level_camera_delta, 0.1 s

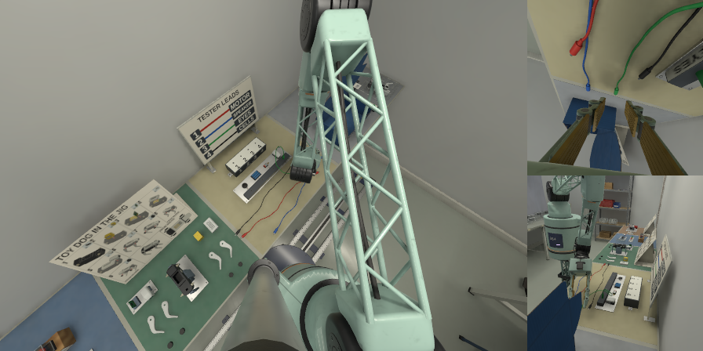R 268 865 545, 33 63 71, -90 0 43, 50. Base. Head 42 66. Camera 940, 0 91 41, 100 0 0

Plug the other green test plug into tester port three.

R499500500500500499500 B500500500 E499499
